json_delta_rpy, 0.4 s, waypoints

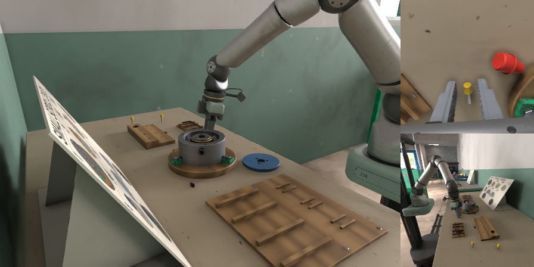R 454 -374 20, 16 -6 -99, 35 94 0, 27. Camera 905 367 348, -47 -82 -35, -86 50 -2

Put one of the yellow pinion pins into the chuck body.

{"arm": {"position": {"x": 0.3, "y": 0.4, "z": -6.4}, "rotation": {"roll": 0.0, "pitch": 0.0, "yaw": 0.1}}}
